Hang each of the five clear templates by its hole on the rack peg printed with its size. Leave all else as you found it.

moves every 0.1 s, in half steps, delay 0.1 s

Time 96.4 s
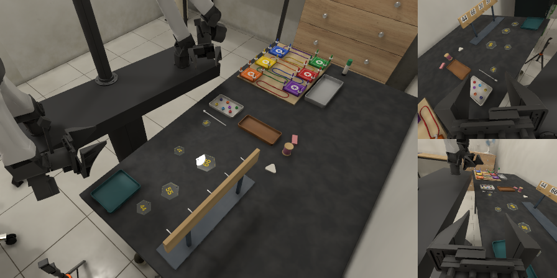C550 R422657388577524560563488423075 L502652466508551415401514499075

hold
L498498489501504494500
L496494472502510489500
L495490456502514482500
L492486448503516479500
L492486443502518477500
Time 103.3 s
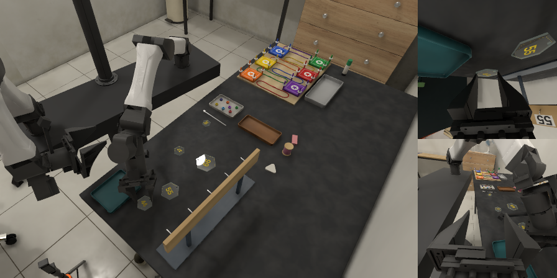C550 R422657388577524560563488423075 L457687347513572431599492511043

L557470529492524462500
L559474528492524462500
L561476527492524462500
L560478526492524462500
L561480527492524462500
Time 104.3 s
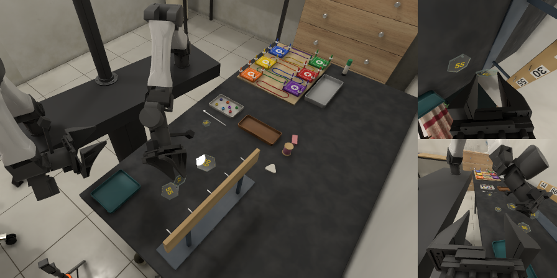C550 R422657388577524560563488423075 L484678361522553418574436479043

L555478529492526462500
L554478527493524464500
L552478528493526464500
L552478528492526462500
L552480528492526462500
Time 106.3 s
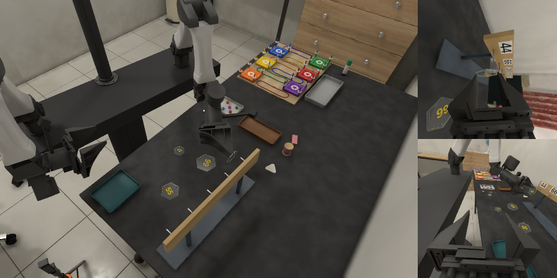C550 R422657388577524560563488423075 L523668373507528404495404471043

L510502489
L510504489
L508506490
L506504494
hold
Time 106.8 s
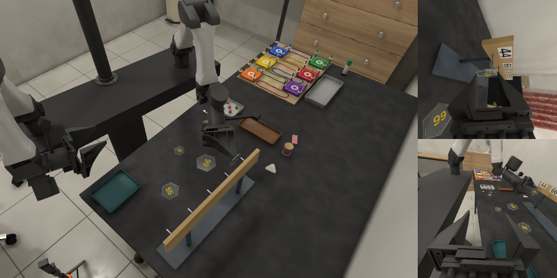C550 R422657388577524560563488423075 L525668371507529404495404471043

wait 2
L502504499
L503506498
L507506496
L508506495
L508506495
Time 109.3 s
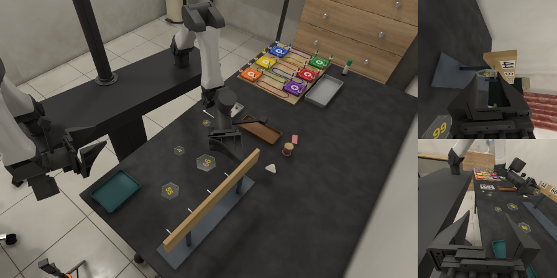C550 R422657388577524560563488423075 L530669368507529404495404471043

hold
hold
hold
hold
hold
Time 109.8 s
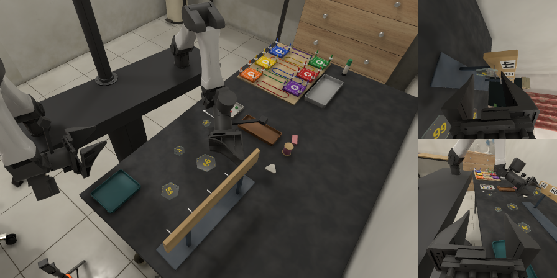C550 R422657388577524560563488423075 L530669368507528404495404471058

hold
L480500518
L461496532501500502500
L450494533502494511500
L447494518503486519500
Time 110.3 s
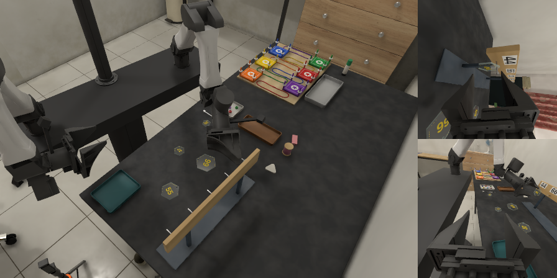C550 R422657388577524560563488423075 L525670372507530405496405470058

L447500506507482529500
L450506497507480533503
L451510491510478537500
L454512487510478537503
L455510486509478535500
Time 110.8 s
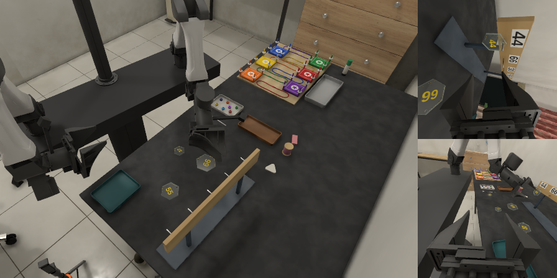C550 R422657388577524560563488423075 L513671372512538408524409466063

L456512488509478535500
L458510487510478537500
L458510487510478537503
L459510488509478535500
L461508487509478535500
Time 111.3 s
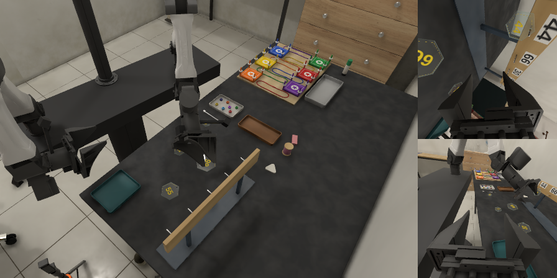C550 R422657388577524560563488423075 L502674368515548414555423467066

L458508487510478537500
L458512487510478537500
L458516487511478536500
L458514487511478536504
L458514487510478537500
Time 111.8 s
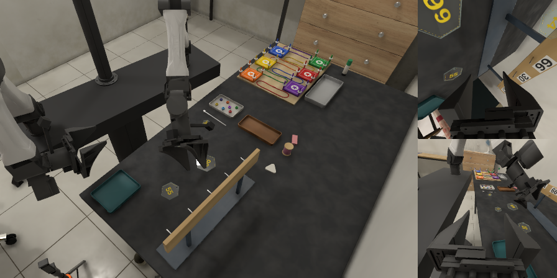C550 R422657388577524560563488423075 L493676365514559420579445473069

L456514488510476537500
L456514488510478537500
L456514488510478534503
L456518488511478536500
L456520488510478537500
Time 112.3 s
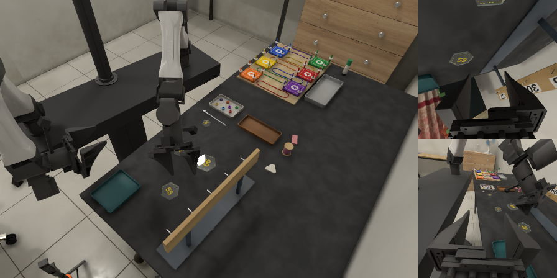C550 R422657388577524560563488423075 L483678362509567427595472486073

L456524488510480537500
L459530488510480534500
L470542494508486526500
L480550499506490517500
L488538500
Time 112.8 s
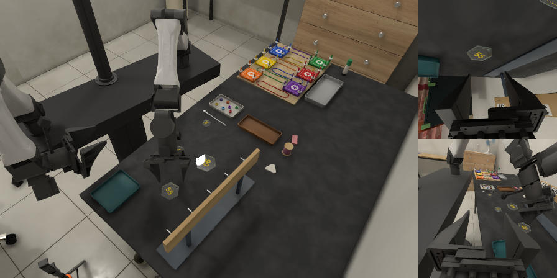C550 R422657388577524560563488423075 L474685359502573432600498500073

hold
L498504497
hold
L497504495
L494514494497502502500
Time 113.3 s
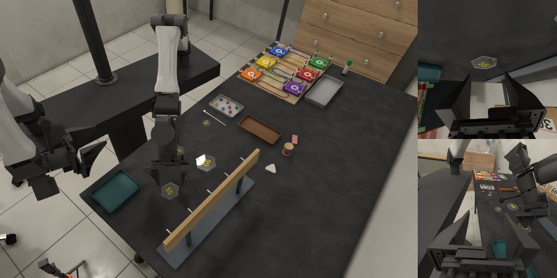C550 R422657388577524560563488423075 L474689359501575433600500501073

L491524494496502505500
L492528495
L496526498
L499522498
L497520499
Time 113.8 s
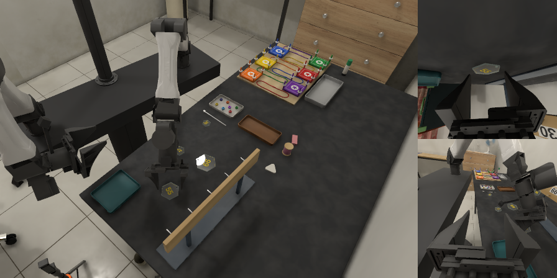C550 R422657388577524560563488423075 L473694358499573432600501501073

hold
L498508501
L498506501
hold
L498506501501500502477
hold
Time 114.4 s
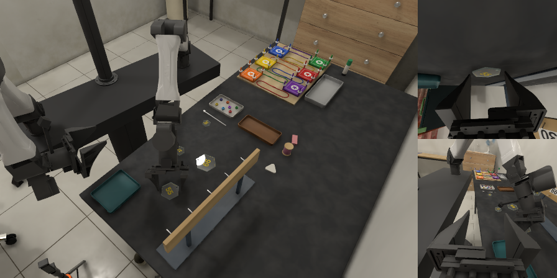C550 R422657388577524560563488423075 L473695358499573432600502501071

hold
hold
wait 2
L497506502500500500490
hold
L499506503
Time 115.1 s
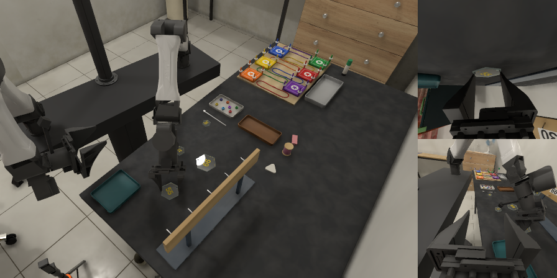C550 R422657388577524560563488423075 L473695358499573431600501500054

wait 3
L501476502501502497500
L502448499499506491500
L503438491499514479500
L505448485495520470500
L507464481493522464500
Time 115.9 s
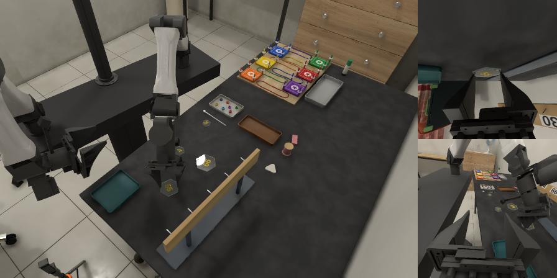C550 R422657388577524560563488423075 L473686356503571430599488491054

L507472481494522461500
L506472477492524462500
L508476476492524462500
L508478476492524462500
L508482476491522461500
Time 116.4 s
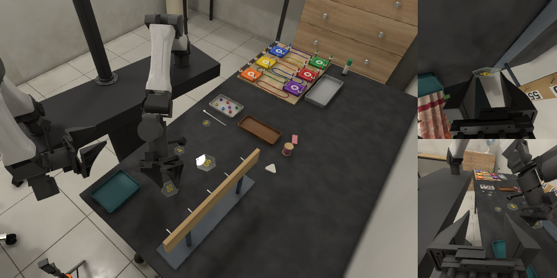C550 R422657388577524560563488423075 L475681352510566425587458474054

L506484477492522462500
L507486478492524462500
L506488480492524462500
L507488478492524462500
L507486478492522462500
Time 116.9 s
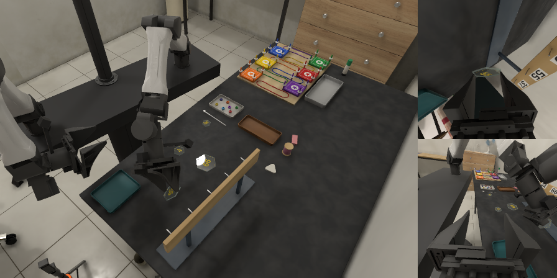C550 R422657388577524560563488423075 L476678347513558420567435464054

L507484478494524461500
L507486478494524461500
L507486478494522461500
L507486481491522461500
L507484481491524461500
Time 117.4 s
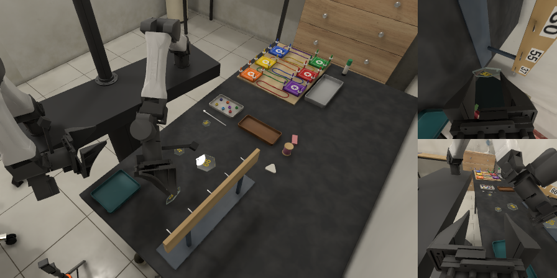C550 R422657388577524560563488423075 L477674343514549414536417458054

L507484481492524462500
L506484480492524462500
L506486480492524462500
L507488478492522462500
L510488475494522466500
